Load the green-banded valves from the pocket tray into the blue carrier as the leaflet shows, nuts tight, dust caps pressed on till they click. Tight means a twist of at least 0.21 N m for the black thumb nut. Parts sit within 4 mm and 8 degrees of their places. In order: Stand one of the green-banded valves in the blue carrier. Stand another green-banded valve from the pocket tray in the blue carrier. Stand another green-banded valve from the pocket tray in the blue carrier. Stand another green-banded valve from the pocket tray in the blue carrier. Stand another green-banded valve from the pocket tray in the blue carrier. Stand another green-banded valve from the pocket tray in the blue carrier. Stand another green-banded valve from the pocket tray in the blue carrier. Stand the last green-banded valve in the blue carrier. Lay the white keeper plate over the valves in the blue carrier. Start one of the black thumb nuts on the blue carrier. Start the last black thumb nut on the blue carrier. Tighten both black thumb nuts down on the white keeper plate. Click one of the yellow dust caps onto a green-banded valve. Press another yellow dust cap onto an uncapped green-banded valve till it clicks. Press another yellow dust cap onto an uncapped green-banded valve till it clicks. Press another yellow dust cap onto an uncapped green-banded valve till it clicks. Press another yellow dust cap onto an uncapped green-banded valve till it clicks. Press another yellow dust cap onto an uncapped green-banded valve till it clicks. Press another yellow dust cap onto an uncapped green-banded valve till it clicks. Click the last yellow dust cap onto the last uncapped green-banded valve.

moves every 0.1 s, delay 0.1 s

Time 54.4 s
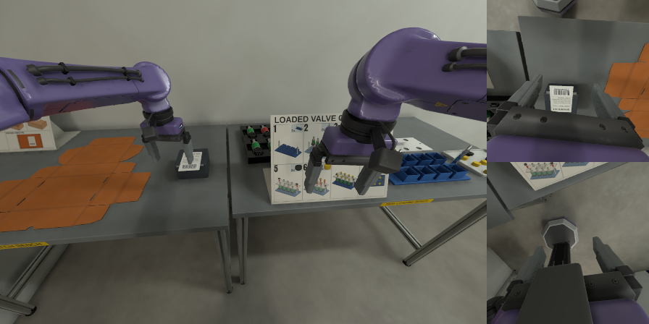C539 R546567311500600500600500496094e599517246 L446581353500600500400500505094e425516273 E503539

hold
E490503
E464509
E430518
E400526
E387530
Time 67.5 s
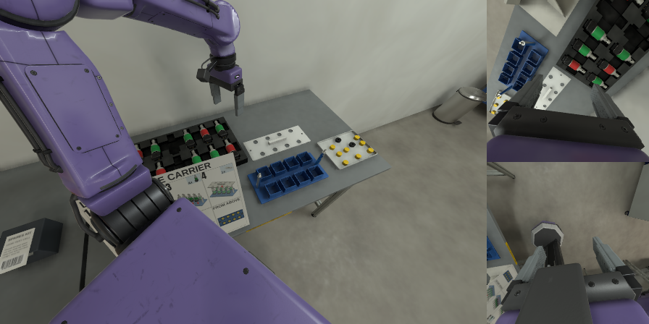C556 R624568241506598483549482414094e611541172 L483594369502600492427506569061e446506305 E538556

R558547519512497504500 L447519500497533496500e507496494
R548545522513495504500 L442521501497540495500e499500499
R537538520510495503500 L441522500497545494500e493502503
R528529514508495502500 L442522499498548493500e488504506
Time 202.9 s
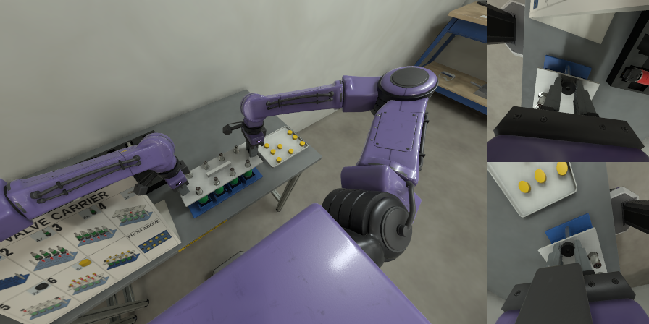C556 R507638355500600500536500407026e583556332 L446637314500600501438500578026e393561253 E467556

hold
R501500500501500500514 L498501498499500501515
R501500500501500500508 L498501498499500501508
hold
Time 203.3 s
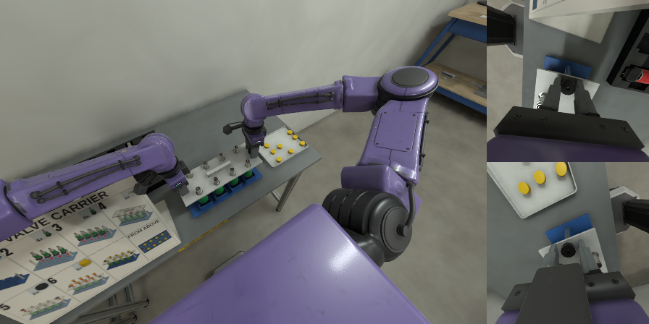C556 R507638355500600500535500406034e584556332 L446638314500600500438500578034e393561253 E467556

L499499499
R500500500500496500500 L499499500500496500500
R500500500500475499500e501505500 L500500500500476500500e501494500
R500500500500451499500 L500500500500452500500
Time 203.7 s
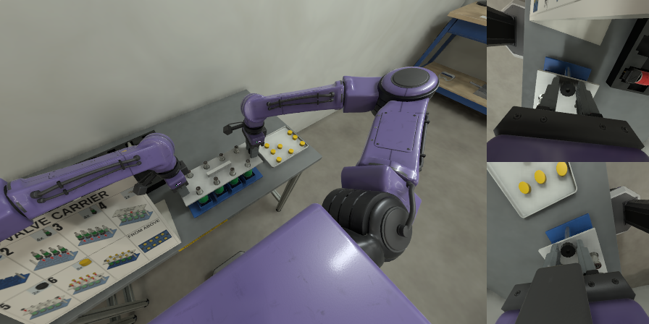C556 R507638355500600501541501409034e584556332 L446637314499600500434500575034e393561253 E467556

R500500500500432499500 L500500499500432500500e507479501
R500499500500424500500 L500499500500423500500e509476502
R501500500500421500500 L500499500500421500500
R500500500500420500500e504510500 L500500500500420500500e513474502
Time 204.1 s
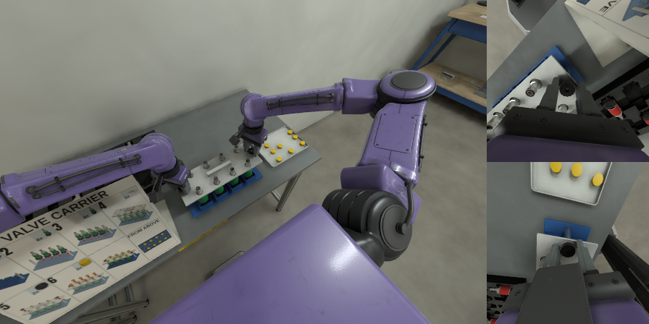C556 R507637356500600500593500464034e585559332 L446637314500600500400500506034e396553254 E467556

R500500500500420500500 L500500500500420500500e515473502
R500500500500420500500 L500500500500420500500e516474502
R500499500500420500500 L500499500500420500500e518473502
R500500500500420499500 L500499500500420501500
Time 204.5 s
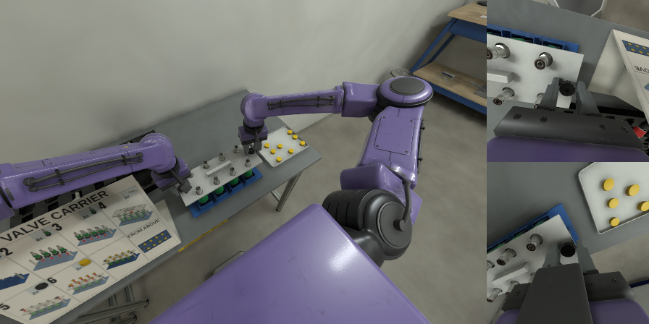C556 R507637355500600500587500550034e586562332 L446638314500600500433500426034e401545254 E467556

R500500500501420499500 L500499500500420501500e523472502
R500500500501424500500 L500499500501424501500
R500500500500444500500 L499499500501445500500
L499500500501469500500
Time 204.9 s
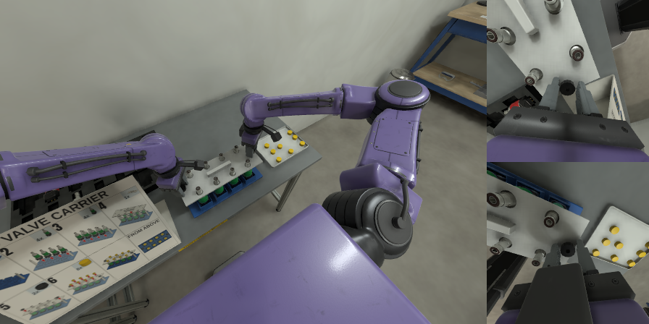C556 R507638356500600500521500598034e586563332 L446637314499600500509500400034e409536255 E467556

R500500499500488500500
L499500500500497500500
L500500500
hold
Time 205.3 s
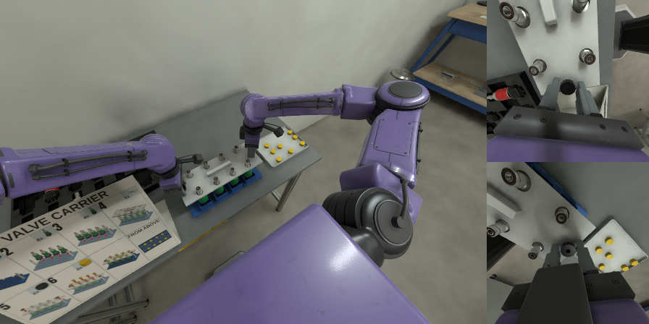C556 R507638355500600500511500599034e586563332 L446638314500600500520500402034e410535255 E467556

R500500500500500500466 L501500500500500500466
hold
hold
hold
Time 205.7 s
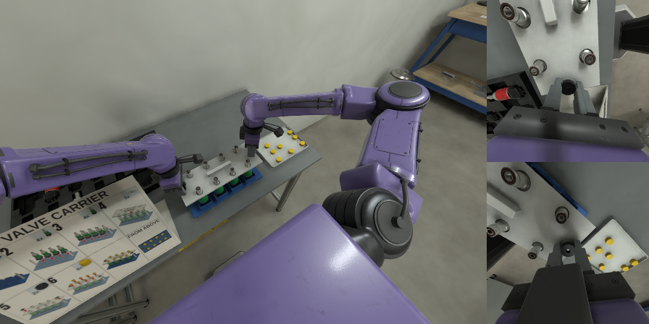C556 R507638355500600500511500599026e586563332 L446638314500600500520500402026e410535255 E467556

R500499500500514500500 L500500500500514500500e492507499
R500499500500537500500e500500500 L500500500500537500500
R500500500500560500500 L500500499500560500500
R500500500500573500500 L500500499500574500500e475528498
R500500500500578500500 L500500499499579500500
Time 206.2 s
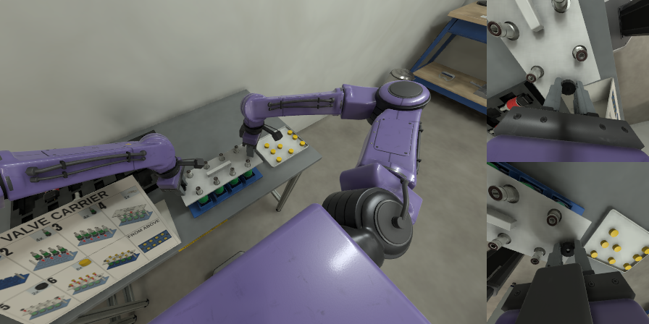C556 R507638355500600500549500587026e586563332 L446637314499600500479500402026e405540255 E467556

R500500500500580500500e498494500 L500500499499580500500e477530497
R500500501500581500500 L500500498499580500500
R500500501500581500500 L500500498499580500500e481531497
R500500501500581500500 L500500498499580500500
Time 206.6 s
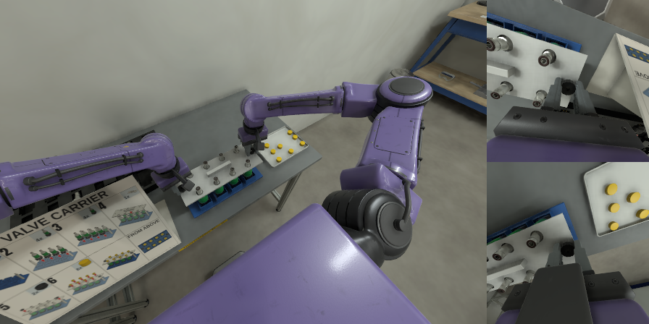C556 R507637355500600500598500517026e585560332 L446637314499600501411500454026e398549254 E467556

R501500501500580500500e498493500 L499500498499580500500e486529497
R501500501500580500500 L499500498499580500500
R501500501500580500500 L499501498499581500500e489528497
R501500501500567500500 L498500498499567500500
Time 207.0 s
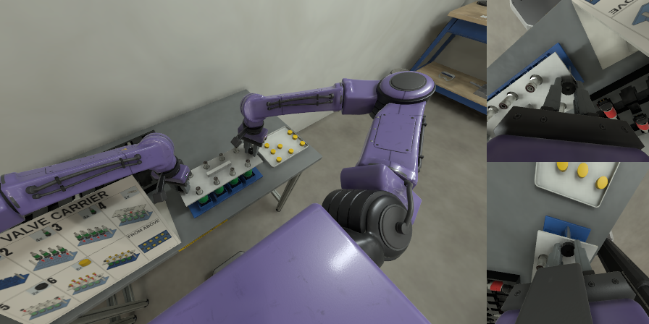C556 R507637355500600500576500435026e584557332 L446637314500600501408500540026e394558253 E467556

R501500500500544500500 L498500498499544500500
hold
hold
hold
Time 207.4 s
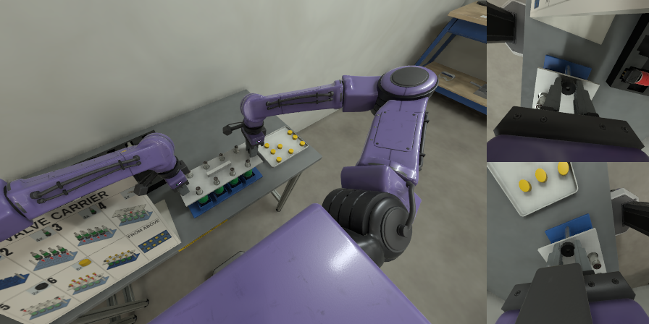C556 R507638355500600500536500407026e583556332 L446637314500600501438500578026e393561253 E467556

hold
R501500500500500500515 L498500498499500501514
R501500500500500500508 L498500498499500501508
hold
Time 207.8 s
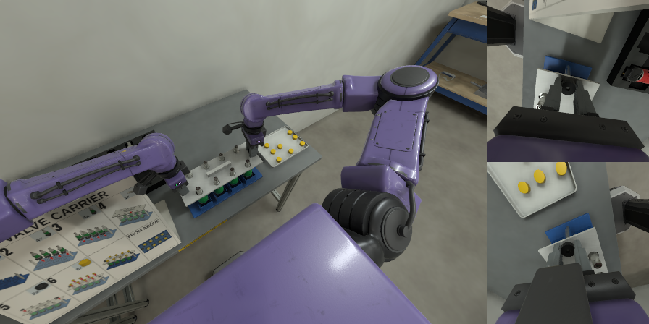C556 R507638355500600500535500406026e583556332 L446638314500600500438500579038e393561253 E467556

hold
hold
L500500500
R500499500500496500500e501504500 L500500500500496500500
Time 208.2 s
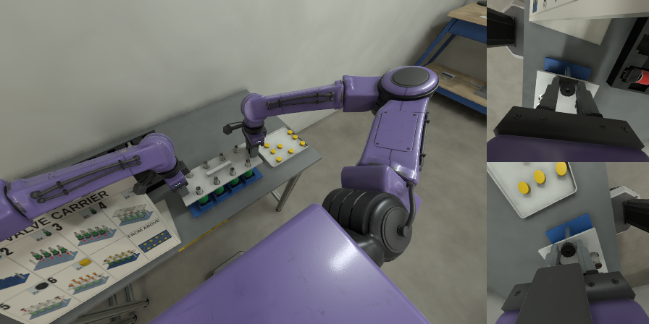C556 R507638355500600500535500406034e583556332 L446637314499600500438500579034e393561253 E467556

R500499500500475500500e502506500 L499500500500475500500e501494500
R500500500500451499500 L500500500501451500500
R501500500500432499500e503509501 L500500500501432500500e507479501
R500500500501424500500 L501500500500423500500e509476502
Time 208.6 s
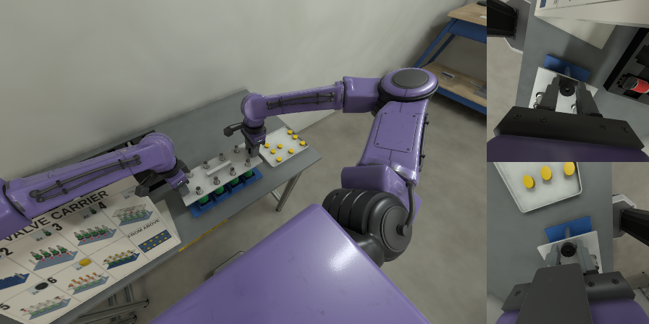C556 R507638356500600500562500421034e584557332 L446638314500600500418500557034e394557253 E467556

R501500500500421500500 L500500500500421500500
R500500500500420500500 L500499500500420500500e513475503
R500500500500420500500 L500500500500420500500
R500500500500420500500 L500499499500420500500e516474502
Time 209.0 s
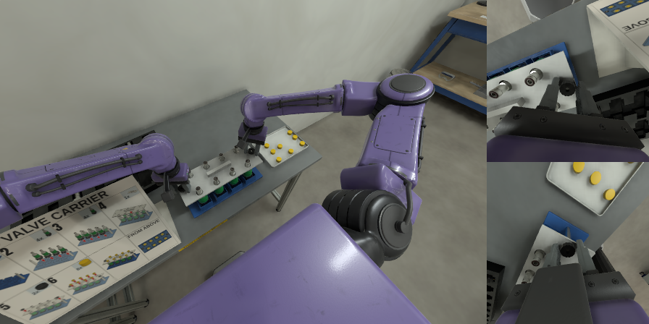C556 R507638356500600500600500497034e585560332 L446638314500600500404500473034e398549254 E467556

R500499500500420500500 L500499500500420500500
R500500500500420500500e502509500 L499499500500420500500e520473502
R500500500501420500500 L499499500500420500500e522473502
R500500500501420500500 L500500500500420500500
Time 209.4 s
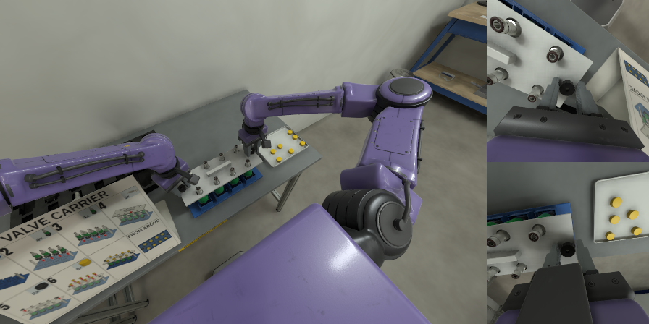C556 R507637356500600500566500576034e586563332 L446638314500600500460500408034e404540255 E467556

R500500500501420500500 L501500500500420500500e546461503
R500500499500420499500 L501500499500420501500e568454504
R501500499500420499500 L500499500500420501500e584455503
R501499499500424500500 L499498502501427501500e583466501
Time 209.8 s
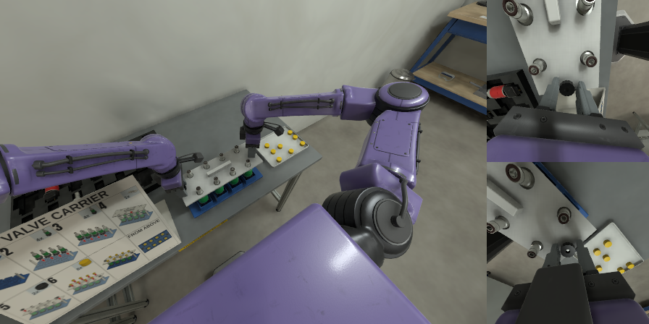C556 R507638356500600500483500598034e586565332 L447638314500600499547499412034e423527256 E467556

R501500500500444500500 L498498503502448501500
hold
hold
hold
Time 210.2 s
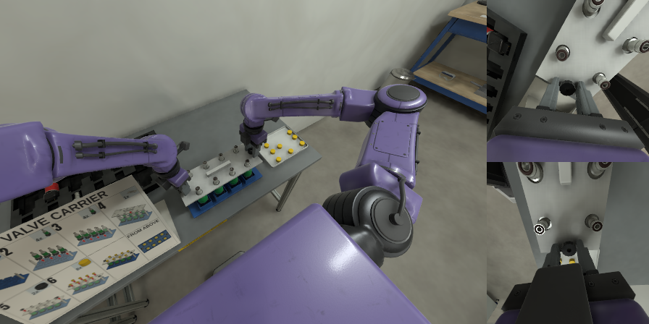C556 R507638355500600500431500572034e586566332 L446637314499600500587501450034e437522256 E467556

hold
hold
R500499500500500500466 L501500500500500500466
L500500500
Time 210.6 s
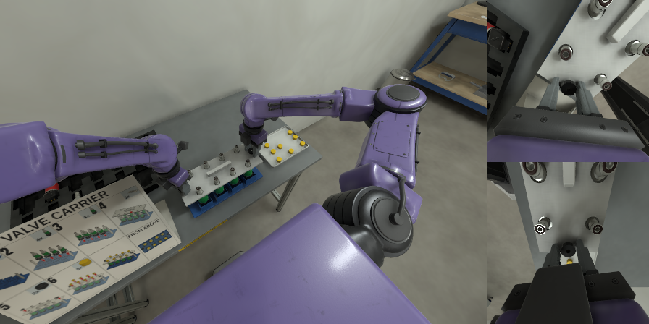C556 R507638356500600500430500571033e586566332 L446637314499600500587501451034e437522256 E467556

hold
hold
hold
hold
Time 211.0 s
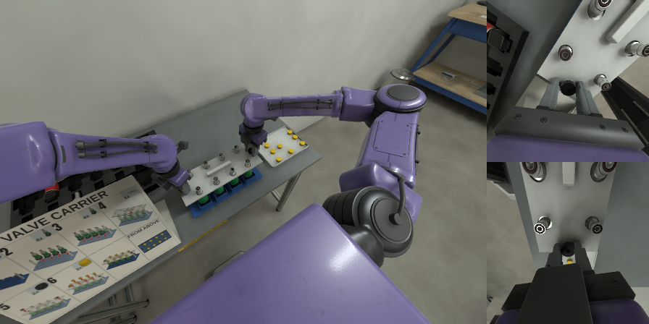C556 R507638356500600500430500571026e586566332 L446638314500600500587500451026e437522256 E467556

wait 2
R500500499500513500500 L499500500500513500500
R500500499500537500500 L499500500500537500500
R500500499500560500500e499496500 L499500499500560500500
R500500499500573500500 L499500499500574500500
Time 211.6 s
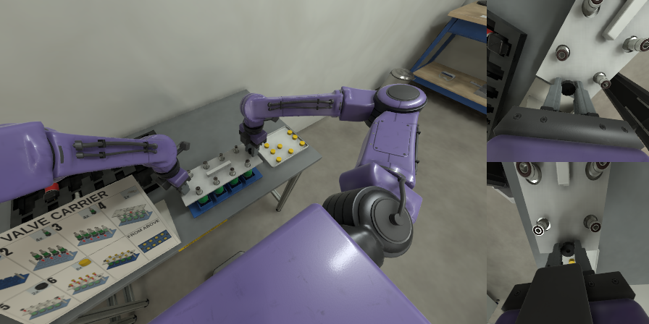C556 R507638356500600500446500584026e586565332 L446638314500600500575500434026e433523256 E467556

R499500500500578500500 L499500499499579500500e460513499
R499500500500579500500 L499500499499580500500
R499500500500580500500e499496500 L499500499499580500500e459519499
R499500500500580501500 L499500499499579500500
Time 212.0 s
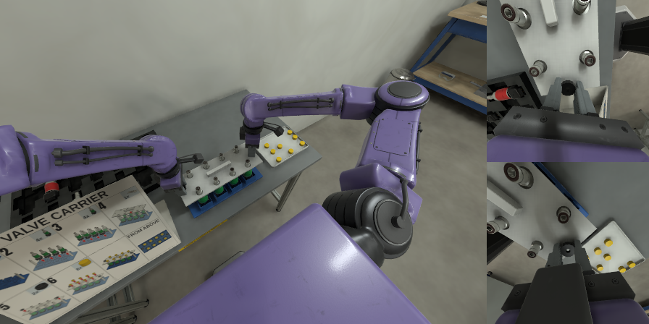C556 R507638355500600500528500596026e585563332 L446638314500600500498500400026e421527256 E467556

R499500501500580501500 L499500499499579500500e462524498
R500500501500580500500 L499500499499580500500
R500500501500581500500 L499500499499580500500e466528498
R500500501500581500500e498493500 L499500499499580500500
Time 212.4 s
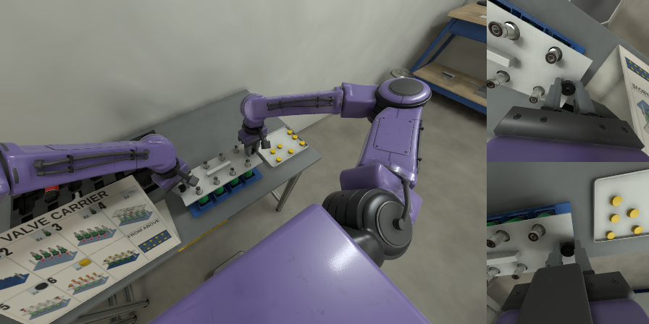C556 R507638355500600500592500539026e585561332 L446637314500600500421500438026e410535255 E467556

R500500501500581500500 L499500499499580500500
R500500501500580500500e499494499 L499500499499580500500e475529498
R501500501501580500500 L499501499499580500500
R501500501501580500500 L499501499499580500500e479530497
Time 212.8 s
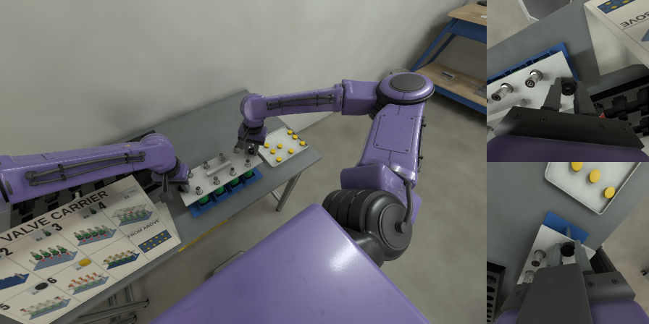C556 R507638355500600500588500452026e584558332 L446637314500600500403500522026e401544254 E467556

R501500501501567500500 L499501499500566500500
R501500501501543500500 L499501499500543500500
hold
hold
